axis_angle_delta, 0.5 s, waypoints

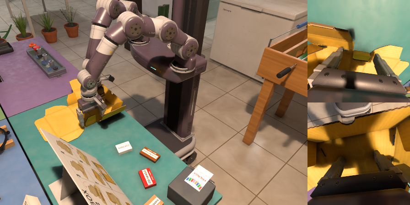R 456 4 15, -1 0 -100, -3 100 0, 89. L 538 110 39, 2 -9 -100, 100 2 1, 93. Base. Camera 822 918 765, -49 -62 -61, -79 61 2

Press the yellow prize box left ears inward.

right position: -0.1 -0.1 -1.3; rotation: -0.57 0.81 -0.12 0.9; gripper: 9.0
left position: -1.4 0.0 -0.1; rotation: 0.04 0.99 -0.14 1.1
base: 0.0 0.0 0.0
